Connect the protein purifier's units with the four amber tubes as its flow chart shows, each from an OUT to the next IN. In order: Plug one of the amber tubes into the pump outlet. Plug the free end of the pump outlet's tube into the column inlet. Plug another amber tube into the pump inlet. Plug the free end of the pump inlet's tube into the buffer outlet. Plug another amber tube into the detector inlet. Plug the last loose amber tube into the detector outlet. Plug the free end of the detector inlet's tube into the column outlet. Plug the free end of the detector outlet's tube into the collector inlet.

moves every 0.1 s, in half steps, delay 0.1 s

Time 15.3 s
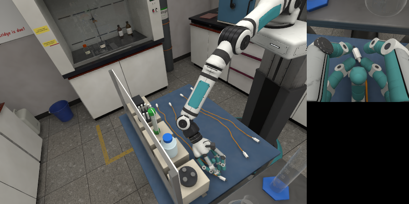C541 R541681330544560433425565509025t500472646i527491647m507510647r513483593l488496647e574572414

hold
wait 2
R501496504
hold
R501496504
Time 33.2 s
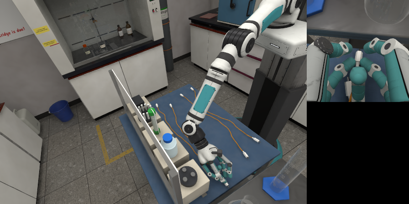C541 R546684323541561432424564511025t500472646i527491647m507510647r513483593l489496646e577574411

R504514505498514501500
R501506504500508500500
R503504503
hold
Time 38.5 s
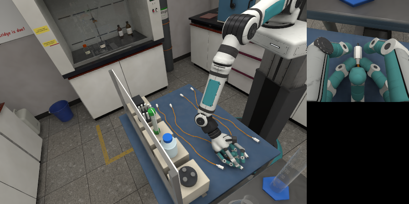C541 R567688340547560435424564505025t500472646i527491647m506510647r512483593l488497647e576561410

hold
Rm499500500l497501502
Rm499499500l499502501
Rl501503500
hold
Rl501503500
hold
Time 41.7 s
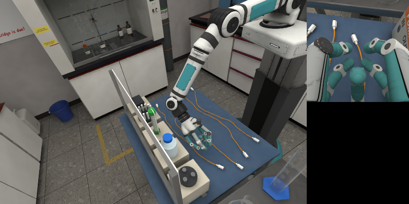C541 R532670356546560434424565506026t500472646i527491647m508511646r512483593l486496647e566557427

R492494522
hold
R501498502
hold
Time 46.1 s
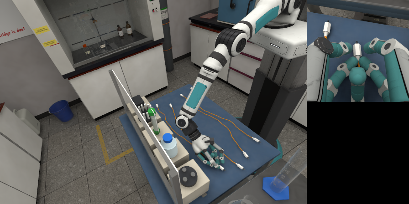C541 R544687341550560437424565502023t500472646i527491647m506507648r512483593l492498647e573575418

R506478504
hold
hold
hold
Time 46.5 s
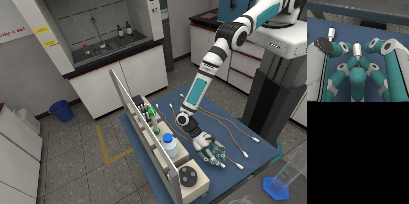C541 R545683341550560437424565502023t500472646i527491647m506507648r512483593l492498647e572569417

R501492502510508499500
R501486502523518499500
R503484501527524499500
R503488501527526499500
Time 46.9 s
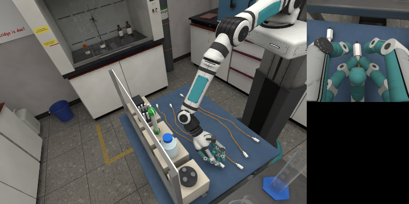C541 R545681341545566440425564515023t500472646i527491647m506507648r512483593l492498647e572564416

R501490502527526499500
R501488502526528502500
R503488501524528503500
R500488500525528504500
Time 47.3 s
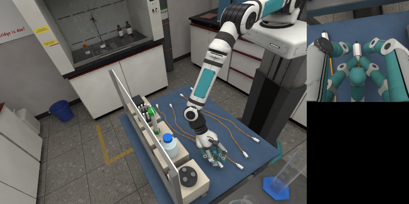C541 R544680341533578446431558543023t500472646i527491647m506507648r512483593l492498647e574552412

R500490500523530505500
R500490500520532508500
R501490502518532509500
R498490501516532509500
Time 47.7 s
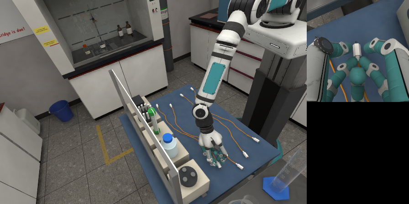C541 R543679341517587454441547566023t500472646i527491647m506507648r512483593l492498647e578542409

R498492501514532510500
R498492501513534513500
R498492501511534513500
R497494499509534514500
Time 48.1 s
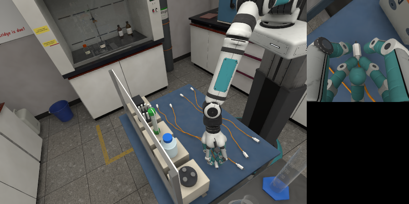C541 R542677341499592461457535583023t500472646i527491647m506507648r512483593l492498647e583535405

R497496499505534515500
R497496499503534516500
R499496503501534516500
R497496503497534518500
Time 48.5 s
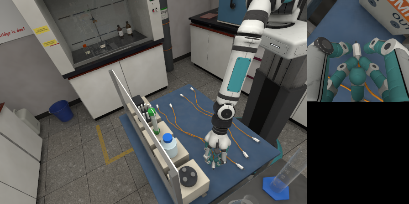C541 R540677340480592467476528593023t500472646i527491647m506507648r512483593l492498647e588532401

R499498503495534516500
R499500503491532518500
R497502503489532518500
R498500501487532519500
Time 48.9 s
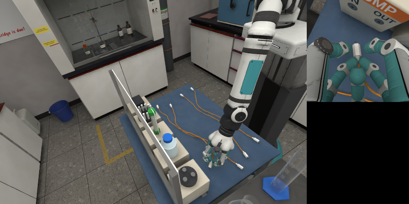C541 R539677340461587470496531595023t500472646i527491647m506507648r512483593l492498647e593532397

R496500501485530520500
R498500501483528518500
R497502503480528517500
R496502501478526518500
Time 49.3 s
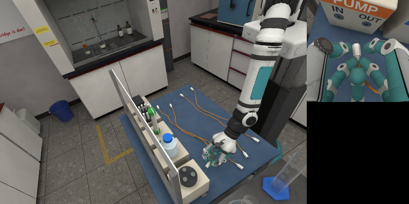C541 R537677339443577471512543590023t500472646i527491647m506507648r512483593l492498647e597535393

R496502501477524518500
R498502501475522519500
R494502500478518516500
R491502499481514513500
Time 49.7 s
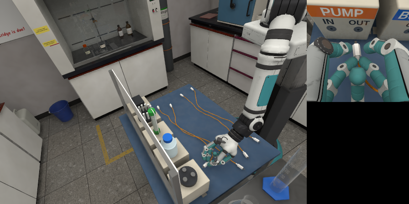C541 R536678339429563470520560578023t500472646i527491647m506507648r512483593l492498647e600542390

R494500500488508508500
R501498502
hold
hold
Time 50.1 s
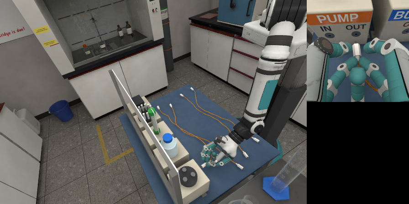C541 R534678339424558469521566572023t500472646i527491647m506507648r512483593l492498647e600546389

R488498496501506497500
R477498489501512496500
R480498492
R491498497
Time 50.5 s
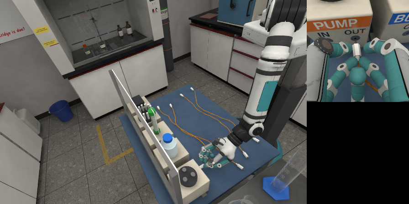C541 R531678337424559474526565571023t500472646i527491647m506507648r512483593l492498647e600547389

R496496499
R496496499
R493496498
R493496498
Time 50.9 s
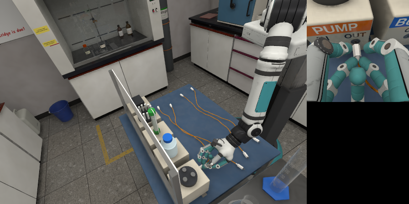C541 R530678336424560474526565571023t500472646i527491647m505508648r512483593l492498647e600547389

R496496499
hold
hold
R493494498
R489494497
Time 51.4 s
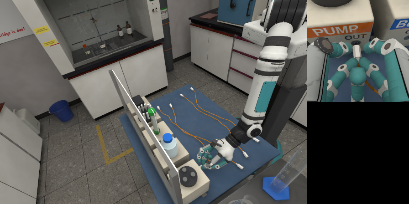C541 R529678336424560474526565571023t500472646i527491647m505509648r512483593l491500647e599548389

R486492496m499496497l505497497
R491496499l502498499
Rl501499500
R501496502m498500499
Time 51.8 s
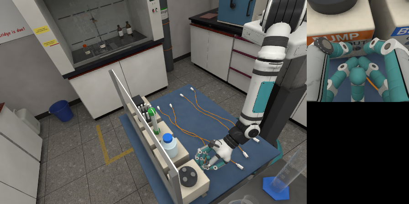C541 R527677335424560474526565571022t500472646i527491647m505505646r512483593l494498645e598548390

hold
Rl501501499
R504498505
R514500510
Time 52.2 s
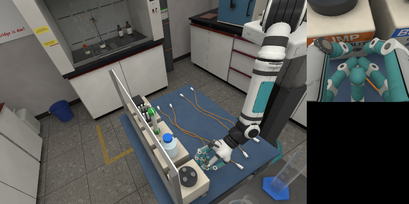C541 R526677335424560474526565571022t500472646i527491647m505506646r512483593l493498646e598548390

R525502513
R530502515
R530502515
hold
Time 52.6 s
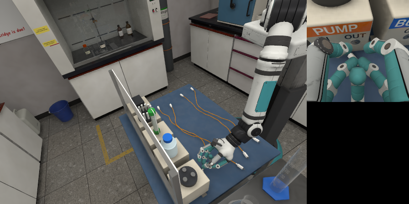C541 R531678337424560474526565571022t500472646i527491647m505506646r512483593l493498646e600547389

R506498504
hold
hold
Rm503504501l496499501
hold
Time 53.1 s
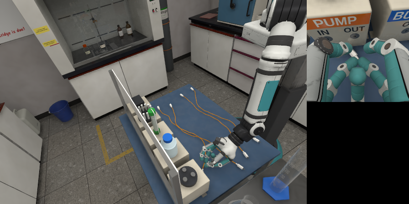C541 R533678338424559474526565571022t500472646i527491647m505506646r512483593l493498646e601546388

Rl496499501
hold
Rm500501500
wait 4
R513472515502502499500
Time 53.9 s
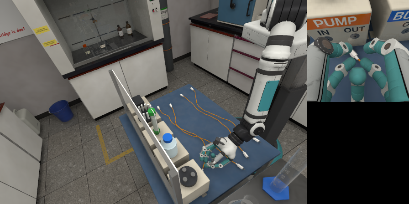C541 R533678338424559474526565571025t500472646i527491647m507510646r512483593l489496647e601546388

R521450531506504498500
R510450556508512497500
R492464577508522499500
R474480587507528502500
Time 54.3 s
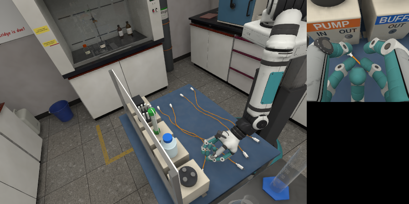C541 R535671344424561479530562572025t500472646i527491647m507510646r512483593l489496647e602537390

R462492589507530502500
R458502588507532502500
R454506585505532503500
R454508585505532503500
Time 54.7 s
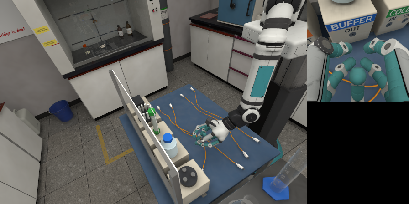C541 R527669363421561499545559567025t500472646i527491647m507510646r512483593l489496647e597534393

R456506584503532503500
R456504584503534501500
R454506585503536501500
R453506585501536504500
